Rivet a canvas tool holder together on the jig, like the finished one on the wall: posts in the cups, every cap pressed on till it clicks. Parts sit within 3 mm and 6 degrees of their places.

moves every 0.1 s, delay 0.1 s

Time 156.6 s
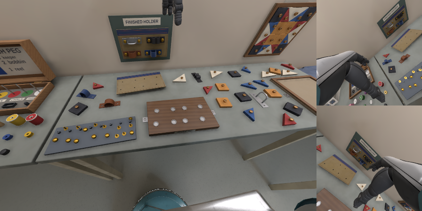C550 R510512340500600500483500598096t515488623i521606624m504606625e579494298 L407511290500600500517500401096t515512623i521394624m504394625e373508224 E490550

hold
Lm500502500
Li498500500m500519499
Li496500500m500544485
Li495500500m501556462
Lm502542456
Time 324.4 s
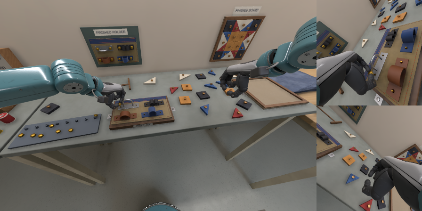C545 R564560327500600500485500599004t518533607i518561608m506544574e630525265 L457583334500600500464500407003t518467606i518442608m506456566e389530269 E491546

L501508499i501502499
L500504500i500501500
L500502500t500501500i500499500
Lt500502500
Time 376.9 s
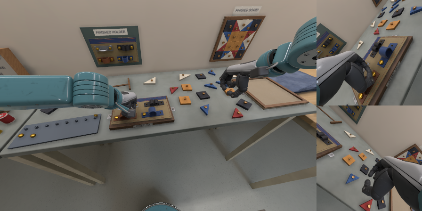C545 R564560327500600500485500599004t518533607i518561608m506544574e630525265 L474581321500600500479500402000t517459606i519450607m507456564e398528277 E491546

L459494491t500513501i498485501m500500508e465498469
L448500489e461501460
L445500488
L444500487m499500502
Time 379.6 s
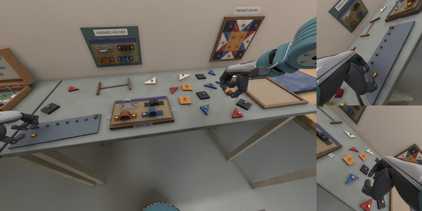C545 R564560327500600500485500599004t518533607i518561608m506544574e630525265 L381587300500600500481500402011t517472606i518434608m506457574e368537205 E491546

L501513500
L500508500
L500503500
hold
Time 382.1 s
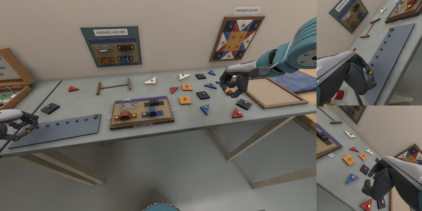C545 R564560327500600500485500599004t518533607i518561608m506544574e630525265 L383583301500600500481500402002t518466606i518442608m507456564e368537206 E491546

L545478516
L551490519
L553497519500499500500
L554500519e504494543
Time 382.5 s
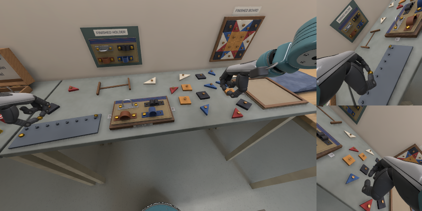C545 R564560327500600500485500599004t518533607i518561608m506544574e630525265 L401572307499600500481500402003t518466606i518442608m507455563e367535218 E491546

L554500519e508491546
L553500520e511491547
L553500520500499499500e516493550
L553500519e520492549
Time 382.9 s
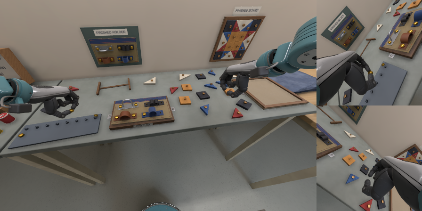C545 R564560327500600500485500599004t518533607i518561608m506544574e630525265 L423572316499600500482500402003t518466606i518441608m507455563e370532238 E491546

L553500519
L553500519
L554501519
L554500520
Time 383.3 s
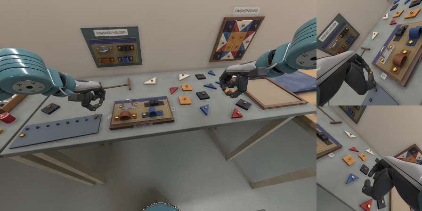C545 R564560328500600500485500599004t518533607i518561608m506544574e630525265 L446573324500600500483500402003t518466606i518441608m507455563e381529259 E491546

L553500520501499500500e542494541
L553500519e543493536
L552501519e545496532
L548509517e544502527
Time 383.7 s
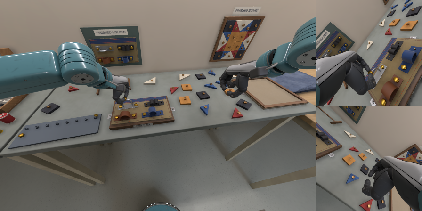C545 R564560327500600500485500599004t518533607i518561608m506544574e630525265 L469572332500600500484500401003t518466606i518441608m507455563e398527277 E491546

L541519515
L526524509
L511523504
L502514501
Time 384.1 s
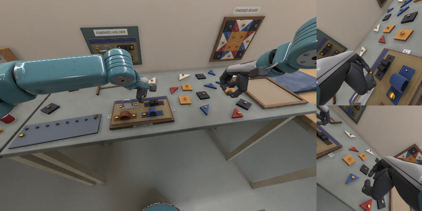C545 R564560327500600500485500599004t518533607i518561608m506544574e630525265 L486579339499600500484500401003t518466606i518441608m507455563e414530286 E491546

hold
hold
hold
hold
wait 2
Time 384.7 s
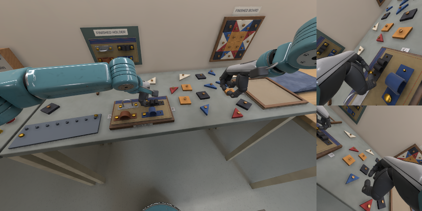C545 R564560327500600500485500599004t518533607i518561608m506544574e630525265 L486583339500600500483500401003t518466606i518441608m507455563e414532286 E491546

L501504499
L502509498
L502510498
L501507499t500497499i501505497
L500504500t500499500i500502499
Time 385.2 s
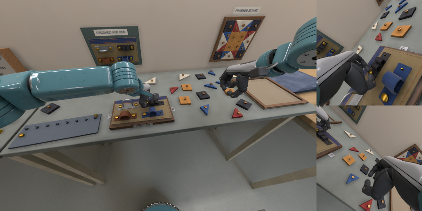C545 R564560327500600500485500599004t518533607i518561608m506544574e630525265 L487585338500600500484500401003t518466606i518441608m507455563e414534286 E491546

Lt500501500i500499500
Lt500502500
Lt500502500i500498500
Lt500503501i500497500
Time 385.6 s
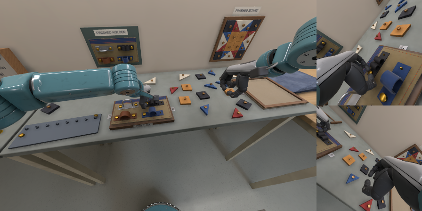C545 R564560327500600500485500599004t518533607i518561608m506544574e630525265 L487586338500600500483500401004t518467606i518440608m507455563e414534287 E491546

Lt500503500
Lt500501500i500497500m500501503
L500499500m500501506
L500496500
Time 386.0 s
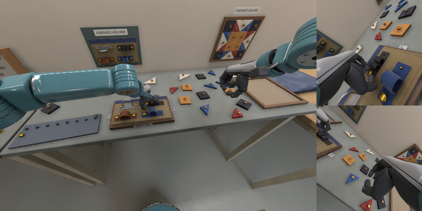C545 R564560327500600500485500599004t518533607i518561608m506544574e630525265 L487586338500600500483500401009t518470606i518437608m507456563e414534287 E491546

L500492500m500500506
L498491501m499500506
L497492501
L497495501
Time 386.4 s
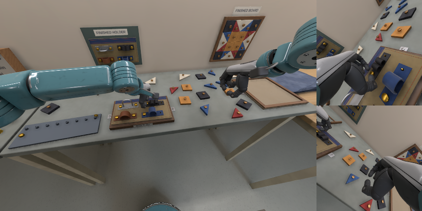C545 R564560327500600500485500599004t518533607i518561608m506544574e630525265 L487584338500600500483500401008t518470606i518436608m507457571e414533286 E491546

L499498500m500500501
hold
Lt500497500i500503500
Lt500495500i500505500
Li500505500
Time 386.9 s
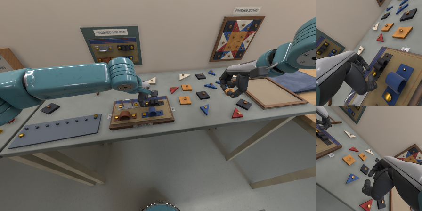C545 R564560327500600500485500599004t518533607i518561608m506544574e630525265 L486583339500600500483500401007t518469606i518437608m506457574e414532286 E491546

Li500505500
Li501505500
Lt500499500i501505500
Lt500498500i501505499
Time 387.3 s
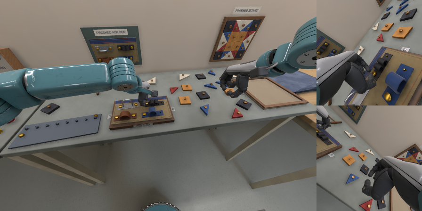C545 R564560327500600500485500599004t518533607i518561608m506544574e630525265 L486583339500600500483500401000t518465606i518443608m506457574e414532286 E491546

Li500505499
Lt500497500
Lt500497500i500502500
Lt499496500
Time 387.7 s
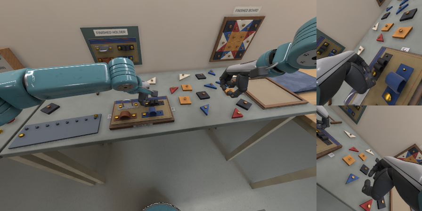C545 R564560327500600500485500599004t518533607i518561608m506544574e630525265 L486583339500600500483500401000t518463606i519448608m506457574e414532286 E491546

Lt500496500
Lt500500499
Lt500498498i500503498m500500499
Lm500500497
L500501500t501495498i501505497
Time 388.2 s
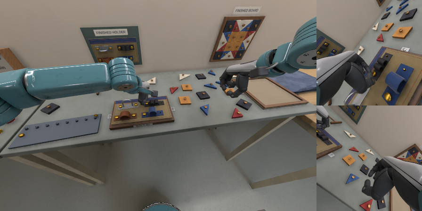C545 R564560327500600500485500599004t518533607i518561608m506544574e630525265 L486583339500600500483500401000t518460606i519448608m506457573e414532286 E491546

L501505500t500498499i500503499m500500497
L503509499m500500497e503501501
L503511499
L501511499m500499498
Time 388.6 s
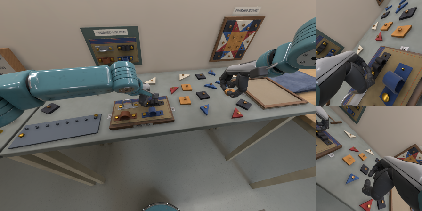C545 R564560327500600500485500599004t518533607i518561608m506544574e630525265 L487585339500600501484501401000t517460606i519449607m506457569e414533286 E491546

L500515499t502490495i502509495m500499500
L500517499t503481489i503516489m500500499
L500518499t505477485i505520485m500500497
Lt504477485
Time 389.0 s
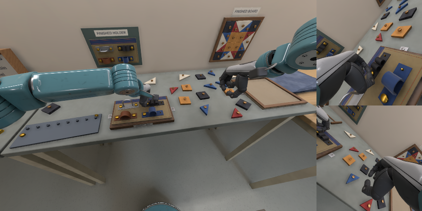C545 R564560328500600500485500599004t518533607i518561608m506544574e630525266 L487586340501600502484502401000t517460604i520450605m506456568e414534287 E491546

Lm500500497
Lm500499498
L499515499m500499498
L499507499
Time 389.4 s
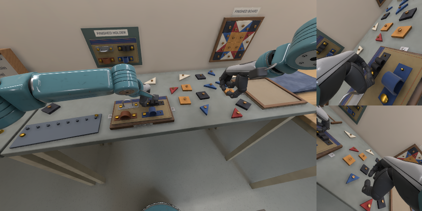C545 R564560328500600500485500599004t518533607i518561608m506544574e630525266 L487586340501600502483502401000t517460604i520450605m506456564e414534287 E491546

L499496499
L497480498t503485491i503512491m500500502
L491466497t501499498i500497498m500501506e493479495
L475472491500501500500t500511501i498486500m500500507
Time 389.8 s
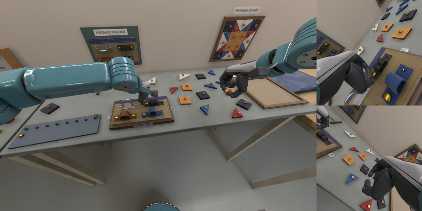C545 R564560327500600500485500599004t518533607i518561608m506544574e630525265 L486580338500600500483500401000t517459606i519450607m506455564e414532286 E491546

L459487487500503500500t501513502i498485501m500501504
L449497485500504500500t500512503m500500502
L448500484499504500500t500505500m500500502
L449500483499504500500m500500504e457503464
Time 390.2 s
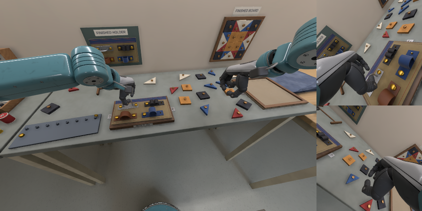C545 R564560327500600500485500599004t518533607i518561608m506544574e630525265 L469575333500600501479501402010t518471607i518435607m506456570e400529278 E491546

L449500484500503500500e461501461
L449500484500503500500e465502459
L449500484499504500500m500500501
L449501484499504501500
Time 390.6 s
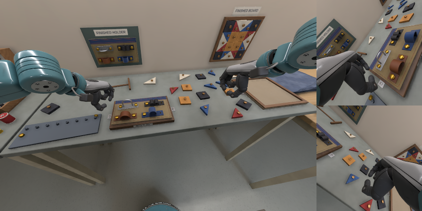C545 R564560327499600500485500599004t518533607i518561608m506544574e630525265 L447574326500600501474501403011t517472606i517434607m506456574e382530261 E491546

L449501484499504501500
L449500484500503500500
L449500484500503500500
L449501484499504500500
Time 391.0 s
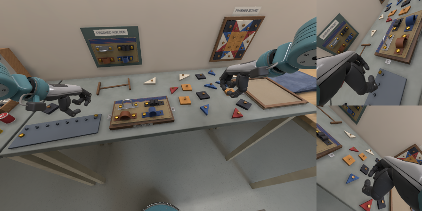C545 R564560327499600500485500599004t518533607i518561608m506544574e630525265 L425574319500600501469501405011t517472606i517434607m506456574e372533242 E491546

L449500484499504500500
L448500484500504500500
L448500484500504501500
L449501484500504501500
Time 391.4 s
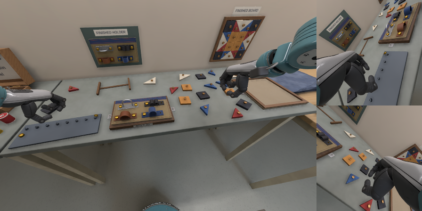C545 R564560327499600500485500599004t518533607i518561608m506544574e630525265 L403574312501600500464501407011t517472606i517434607m506456574e368535225 E491546

L449501484500503501500
L449501484499503500500
L450502484499504500500
L456513486500504501500
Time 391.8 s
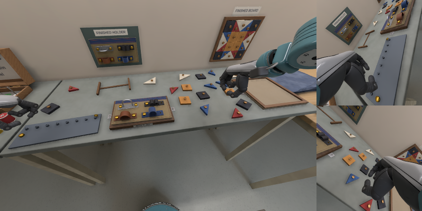C545 R564560327500600500485500599004t518533607i518561608m506544574e630525265 L381575305501600500459500409011t517472606i517434607m506456574e367536214 E491546

L464524489500503501500
L478527494
L491523497
L499513499
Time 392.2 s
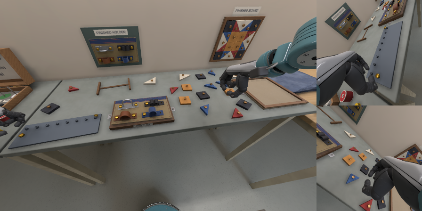C545 R564560327500600500485500599004t518533607i518561608m506544574e630525265 L369584301500600500456500410011t517472606i517434607m506456574e367537210 E491546

hold
hold
hold
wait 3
L502506500
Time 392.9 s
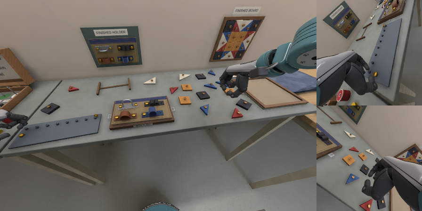C545 R564560327500600500485500599004t518533607i518561608m506544574e630525265 L369586300500600500456500410011t517472606i517434607m506456574e367537210 E491546

L504513500
L503515500
L502513500
L501508500
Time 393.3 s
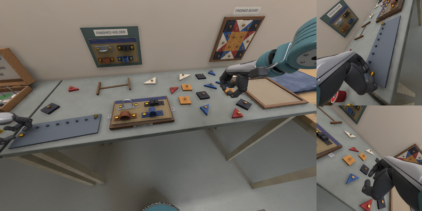C545 R564560327500600500485500599004t518533607i518561608m506544574e630525265 L370590301500600500456500410011t517472606i517434607m506456574e367537210 E491546

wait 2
L500500500t500498500i500502500
Lt500495500i500505500
hold
Li500505500
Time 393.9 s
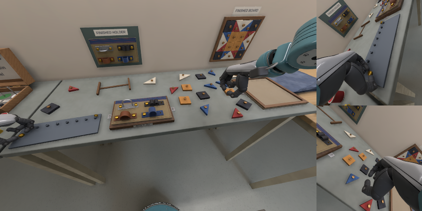C545 R564560327500600500485500599004t518533607i518561608m506544574e630525265 L370592300500600500456500410009t517470606i518436608m506456574e367537210 E491546

Li500505500
Lt500499500
Lt500502500i500501500
Lt501499498i501502498m500500499
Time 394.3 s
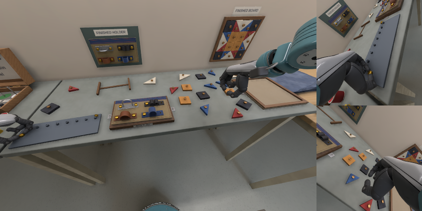C545 R564560327500600500485500599004t518533607i518561608m506544574e630525265 L370592300500600500456500410003t517467606i518441608m506456574e367537210 E491546

Lt501497497i501504497m500500497
Lt501496498
Lt500495499i500505499m500500497
Li501505498m500500497
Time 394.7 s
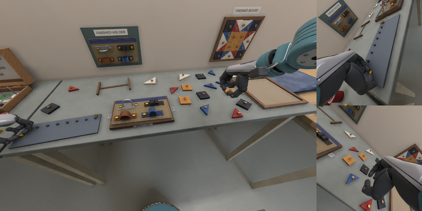C545 R564560327500600500485500599004t518533607i518561608m506544574e630525265 L370592300500600500456500410003t518466605i519441607m507456572e367537210 E491546

Li501506498m500500497
Lt500495498i501506497m500500497
Lm500500497
L500499500
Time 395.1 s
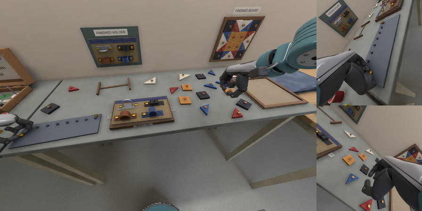C545 R564560327500600500485500599004t518533607i518561608m506544574e630525265 L370592300500600500456500410002t518466606i518442608m507456568e367537210 E491546

L500490500m500500497
L503479501
L513468503
L524463505m500499498
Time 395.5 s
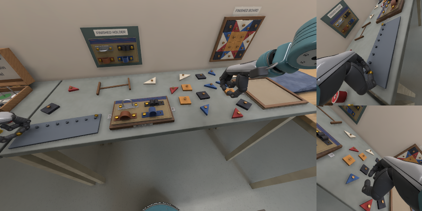C545 R564560327500600500485500599004t518533607i518561608m506544574e630525265 L370588301500600500456500410002t518466606i518442608m507456565e367537210 E491546

L538471507500499500500
L548485509500498500500
L553495510
L554499510500498499500
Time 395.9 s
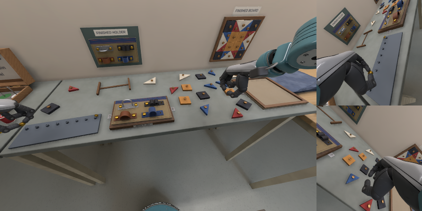C545 R564560327500600500485500599004t518533607i518561608m506544574e630525265 L385576303500600500457500410003t518466606i518442608m507455563e367536212 E491546

L554500510
L554500510500498500500
L554500510e502498531
L554500510500499499500
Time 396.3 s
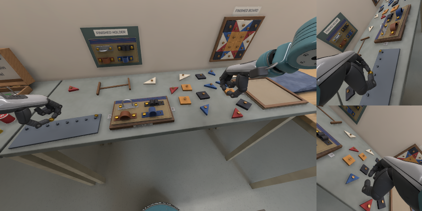C545 R564560327500600500485500599004t518533607i518561608m506544574e630525265 L408576308499600500460500409003t518466606i518442608m507455563e367537222 E491546

L554500510500498499500
L554501510
L554500510500498500500
L554500510e519496548
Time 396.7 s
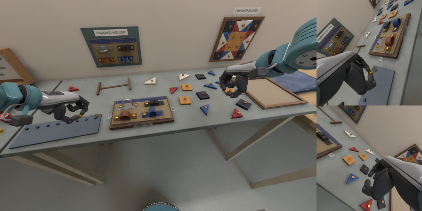C545 R564560327500600500485500599004t518533607i518561608m506544574e630525265 L431576312500600500461500408003t518466606i518442608m507455563e371536239 E491546

L554500510501498499500
L554500510
L554500510500498500500
L554500510500498500500
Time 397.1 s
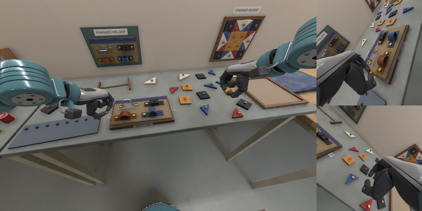C545 R564560327500600500485500599004t518533607i518561608m506544574e630525265 L454576316500600500464500407003t518466606i518442608m507455563e381535259 E491546

L554500510e541495540
L554500510500499499500e544494536
L554499510500498500500e547495533
L554501510500498500500e548497529
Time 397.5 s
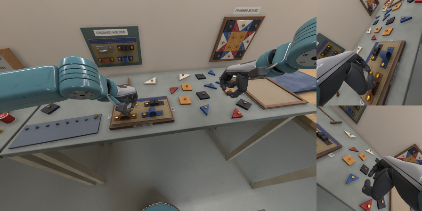C545 R564560327500600500485500599004t518533607i518561608m506544574e630525265 L477576321500600500466500406003t518466606i518442608m507455563e398533277 E491546

L552502510
L548505509501499500500
L532512505
L514517502
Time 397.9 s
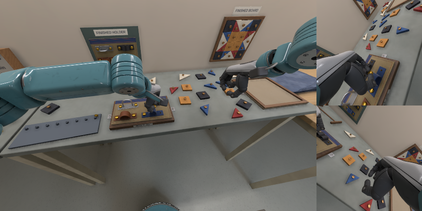C545 R564560327500600500485500599004t518533607i518561608m506544574e630525265 L499577325499600500468499405003t518466606i518442608m507455563e419533288 E491546

L503513501
L500505500500500499500
L500500500
hold
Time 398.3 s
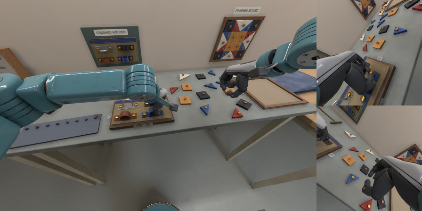C545 R564560327500600500485500599004t518533607i518561608m506544574e630525265 L503582326500600500468500405003t518466606i518442608m507455563e423536289 E491546

hold
Lt500496499i501507496
hold
hold
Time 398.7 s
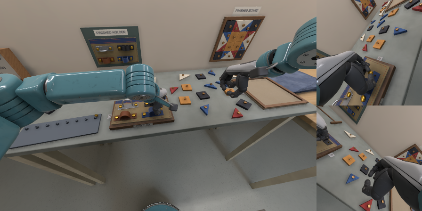C545 R564560327500600500485500599004t518533607i518561608m506544574e630525265 L503582326500600500468500405003t518466606i518442608m507455563e422536289 E491546

L500506499
L500511499
L500512499
L500509499t500496498i501505497
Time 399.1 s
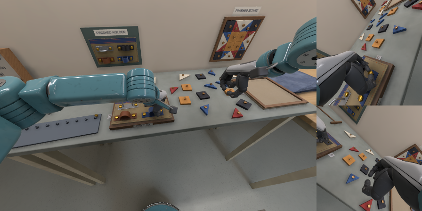C545 R564560327500600500485500599004t518533607i518561608m506544574e630525265 L503584325500600500469500405003t518467607i518442608m507455563e422537289 E491546

Lt500499499i500502499
Lt500501500i500499500
L500501500t500502500
Lt500503501i500498500
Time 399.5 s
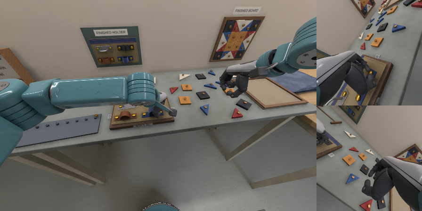C545 R564560327500600500485500599004t518533607i518561608m506544574e630525265 L503586325500600500468500405004t518467606i518441608m507455563e422539289 E491546

Lt500503501i500497500
Lt500503500i499497500
Lt500501500i499497500m500501503
L500499500m500501507
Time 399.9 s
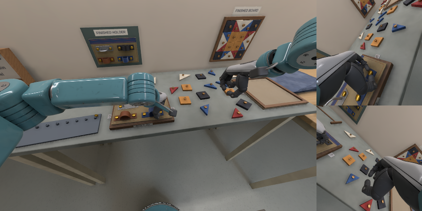C545 R564560327500600500485500599004t518533607i518561608m506544574e630525265 L503586325500600500468500405009t518471607i518438608m507455563e422539289 E491546

L500495501t500499500m500502507
L500490501m500501507
L499489500m500500505
L499490500e499491500
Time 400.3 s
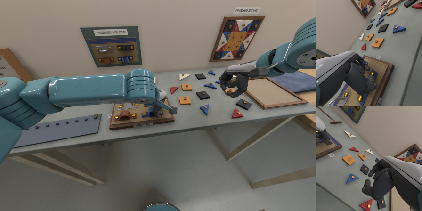C545 R564560327500600500485500599004t518533607i518561608m506544574e630525265 L503584325500600500468500405008t518470607i518437608m507457571e422538289 E491546

L499494501
hold
hold
Lt500497500i501503500m500500501
Lt500495500i501505500
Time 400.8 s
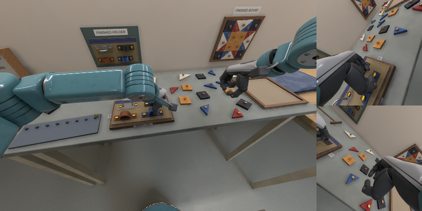C545 R564560327500600500485500599004t518533607i518561608m506544574e630525265 L503581326500600500468500405008t518470607i518437608m507457573e422535289 E491546

Li501505500
Li501506500
Lt500498500i500505500
Li500505500
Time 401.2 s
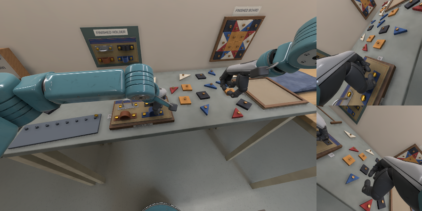C545 R564560327500600500485500599004t518533607i518561608m506544574e630525265 L503581326500600500468500405000t518465607i519443608m507457574e422535289 E491546

Lt500498499i500505499
Lt500497499
Lt500497500
Lt500497500
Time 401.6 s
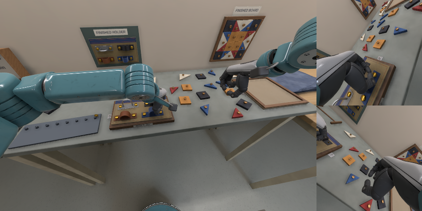C545 R564560327500600500485500599004t518533607i518561608m506544574e630525265 L503581326500600500468500405000t518462606i519448608m507457574e422535289 E491546

Lt500496500i500501500
Lt500496500
Lt500499499i500502499
Lt500499498i501503498m500500498
L500505499t500498498m500500497
L501511499t500498499m500500497
L501514499m500500497
